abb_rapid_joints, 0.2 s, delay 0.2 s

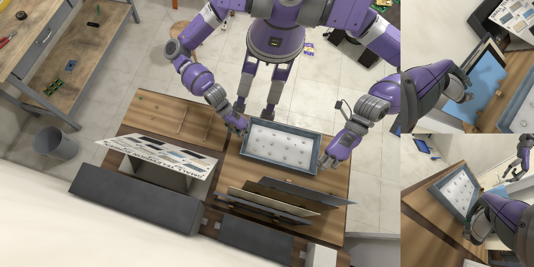R joints 59 44 -55 114 64 -55 -43, 453 -54 926, 38 4 -93, 0 100 5, 2, tips 17 34 106, 18 57 108, 7 45 63, -10 43 56. L joints 59 71 -39 120 53 -49 21, 523 264 1062, 34 1 -94, -86 41 -30, 15, tips 15 -32 125, 23 -62 125, 6 -61 125, -10 -40 66. Torso joints 482. Camera 836 -28 1853, -34 -18 -92, -31 95 -7
T_ROB_R: MoveAbsJ [59.1,43.8,-55.2,113.5,64.5,-54.9,-42.6], vmax, fine, tool0;
T_ROB_R: g_MoveTo 1.6;
T_ROB_R: Set_thumb [17.3,34.4,105.7];
T_ROB_R: Set_index [18.4,57.0,107.7];
T_ROB_R: Set_middle [6.7,45.0,62.9];
T_ROB_R: Set_ring [-9.9,42.5,55.7];
T_ROB_L: MoveAbsJ [59.3,71.4,-39.2,119.5,52.7,-48.9,21.2], vmax, fine, tool0;
T_ROB_L: g_MoveTo 14.5;
T_ROB_L: Set_thumb [14.9,-32.0,124.6];
T_ROB_L: Set_index [23.5,-61.6,124.9];
T_ROB_L: Set_middle [6.2,-61.5,125.2];
T_ROB_L: Set_ring [-10.0,-40.2,66.4];
Set_torso [482.5];

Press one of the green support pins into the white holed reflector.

T_ROB_R: MoveAbsJ [63.0,27.4,-60.0,105.7,56.4,-60.0,-35.0], vmax, fine, tool0;
T_ROB_R: g_MoveTo 0.0;
T_ROB_R: Set_thumb [18.1,39.8,102.6];
T_ROB_R: Set_index [20.0,49.6,103.8];
T_ROB_R: Set_ring [-9.9,42.4,55.9];
T_ROB_L: MoveAbsJ [59.2,71.4,-39.2,119.5,52.7,-48.8,21.2], vmax, fine, tool0;
T_ROB_L: g_MoveTo 13.8;
T_ROB_L: Set_thumb [15.1,-32.2,124.6];
T_ROB_L: Set_index [23.5,-61.7,124.9];
T_ROB_L: Set_middle [6.3,-60.6,124.7];
T_ROB_L: Set_ring [-10.0,-40.2,66.5];
